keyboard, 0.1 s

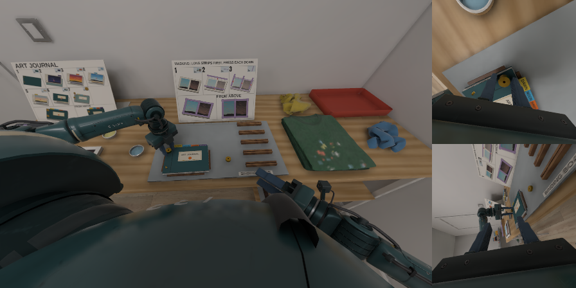R 130 380 190, -69 18 70, 26 96 2, 55. L -207 497 383, 0 100 -1, 59 1 81, 31. Base. Head 22 50. Camera 536, 0 77 64, 100 0 0

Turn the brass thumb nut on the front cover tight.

L> s1 q12
